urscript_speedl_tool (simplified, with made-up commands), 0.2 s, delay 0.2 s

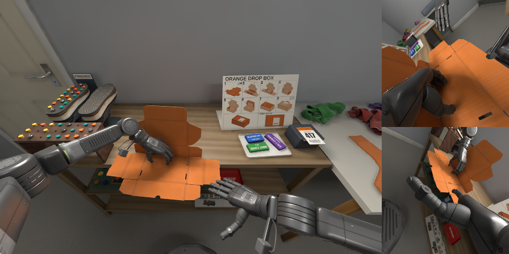R 148 566 173, -2 100 2, -71 -3 70, 96, tips 120 32 42, 26 143 97, 4 154 102, -18 144 98, -39 125 83. L -146 588 386, -2 100 -1, -100 -2 8, 59, tips 15 -10 125, 21 -84 125, 4 -84 126, -12 -85 121, -27 -83 111. Base. Head 0 42. Camera 1408, 0 69 73, 100 0 0

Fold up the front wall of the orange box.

right: speedl(in_tool([0.000, 0.000, 0.000, 0.00, 0.00, 0.00]), a=5)
right: rq_move(0)
right: set_thumb([0.000, 0.000, 0.000])
right: set_index([0.000, 0.000, 0.000])
right: set_middle([0.000, 0.000, 0.000])
right: set_ring([0.000, 0.000, 0.000])
right: set_little([0.000, 0.000, 0.000])
left: speedl(in_tool([0.000, 0.000, 0.000, 0.00, 0.00, 0.00]), a=5)
left: rq_move(95)
left: set_thumb([0.000, 0.000, 0.000])
left: set_index([0.000, 0.000, 0.000])
left: set_middle([0.000, 0.000, 0.000])
left: set_ring([0.000, 0.000, 0.000])
left: set_little([0.000, 0.000, 0.000])
set_base([0.000, 0.000, 0.00])
set_head([0.00, 0.00])
